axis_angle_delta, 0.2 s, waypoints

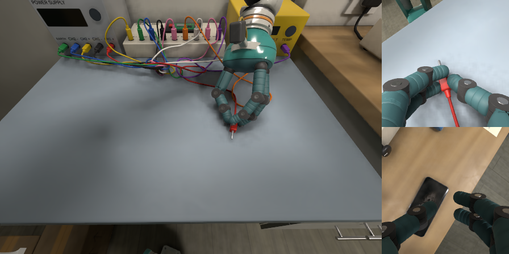R 450 -419 236, 14 -31 -94, -51 -84 20, 19, tips 0 -19 146, 12 18 147, -12 17 147. L 378 25 20, -74 -10 -66, 17 93 -33, 2, tips 0 11 145, 12 -4 146, -12 -12 147. Base. Head 23 53. Camera 176 28 236, 55 23 -80, 39 -92 0

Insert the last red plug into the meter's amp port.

right position: 0.0 0.0 0.0; gripper: 1.9; thumb: 0.0 0.0 0.0; index: 0.0 0.0 -0.1; middle: 0.0 0.0 0.0
left position: 0.0 0.0 0.5; gripper: 0.0; thumb: 0.0 -3.2 -2.0; index: 0.0 2.1 -1.3; middle: 0.0 2.8 -1.4
base: 0.0 0.0 0.0
